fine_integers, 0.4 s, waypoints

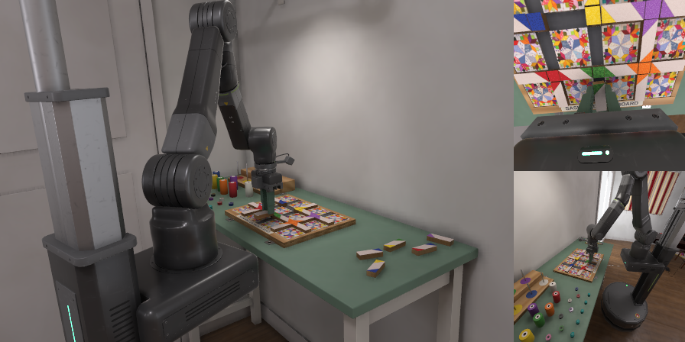R 459 91 52, -1 -1 -100, -28 -96 1, 21. Base. Camera -456 -707 478, 72 66 -24, 66 -75 -6
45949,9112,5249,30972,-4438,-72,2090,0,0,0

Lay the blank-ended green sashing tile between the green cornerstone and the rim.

46308,8945,4044,30974,-4419,-65,0,41,-5,-10
